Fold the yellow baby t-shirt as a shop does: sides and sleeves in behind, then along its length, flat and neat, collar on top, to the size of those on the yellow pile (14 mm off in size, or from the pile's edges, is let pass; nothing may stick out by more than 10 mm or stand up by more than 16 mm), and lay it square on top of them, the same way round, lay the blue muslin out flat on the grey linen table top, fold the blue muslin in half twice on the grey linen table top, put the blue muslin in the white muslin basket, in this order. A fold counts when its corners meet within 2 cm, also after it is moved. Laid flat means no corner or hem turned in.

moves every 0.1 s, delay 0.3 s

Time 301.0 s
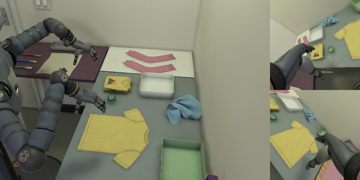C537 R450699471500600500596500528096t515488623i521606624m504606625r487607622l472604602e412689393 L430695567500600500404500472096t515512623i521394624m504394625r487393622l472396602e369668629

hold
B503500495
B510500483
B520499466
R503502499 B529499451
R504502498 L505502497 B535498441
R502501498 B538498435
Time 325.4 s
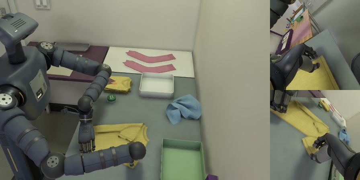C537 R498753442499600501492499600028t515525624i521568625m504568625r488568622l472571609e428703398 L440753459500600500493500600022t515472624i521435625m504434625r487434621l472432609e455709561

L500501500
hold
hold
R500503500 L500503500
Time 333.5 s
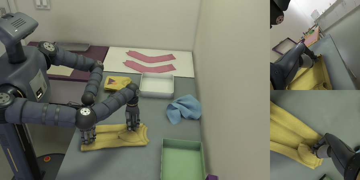C537 R494754495505572431495569572000t515541624i522552626m504548626r488547621l472549609e448694450 L439755472503592460493540591000t512451621i521455624m506448627r487453622l472451609e440721593

hold
hold
hold
hold
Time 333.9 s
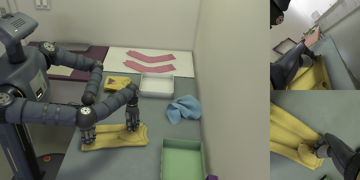C537 R494755495505571430495570571000t515541624i522552626m504548626r488547621l472549609e448694451 L439755472503591459493541591000t512449621i521455624m502450627r487453622l472451609e440721593

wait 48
L500500502
R500500501 L500500504
L499500506
R500500502 L499500508
R500499502 L499500509
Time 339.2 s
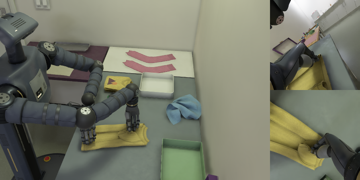C537 R494755495505571430495570571000t515542624i522552626m504549626r488547621l472549609e448694451 L439755472503591459493541591000t513449621i521455624m503449627r487453622l472451609e439721594

R500499502 L499500509
R500499502 L499500510
R499500502 L499500510
R499500502 L500500509
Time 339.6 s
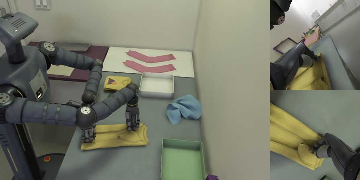C537 R494755495505571430495570571000t515542624i522552626m504549626r488547621l472549609e448694452 L439755475503591459493541591000t513449621i521455624m503449627r487453622l472451609e438720597

R500500502 L499500508t502508503i500495502m501500499r500496500l500497500
L499500507t501508503i501495502l500496500
L500500505t501508502
Lt501505501i501498501
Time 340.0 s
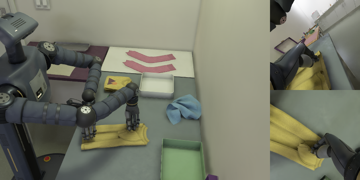C537 R494755496505571430495570571000t515542624i522552626m504549626r488547621l472549609e448694453 L438756480503591459493541591000t513449621i521455624m503449627r487453622l472451609e437718601

Li501498501m500502499
Lt500505501i501498501
Li501498501
Lt500504500i501497501m500501499
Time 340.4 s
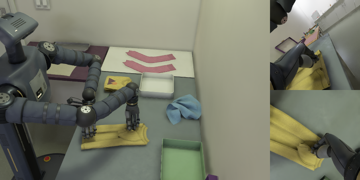C537 R494755497505571430495570571000t515542624i522552626m504549626r488547621l472549609e448694453 L438755482503591459493541591000t512451621i522452625m504448627r487450622l472447609e436717603

Li502497501m500501499
Lt499503500i502497501
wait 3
Rt505538479i496475488m501489493r500501500l500501500 Lt499505501i500497501m499498500r500497500l500498500
R500499501t502521490i498489495m500500497r499508501l498507501 L500499499501500501500t498520504i501486503m498484503r500489502l496486503
Rt500496498i499509500m500514499r500513501l499515501 L500499499502500501500t498539504i502467503m497465503r499471502l498470502
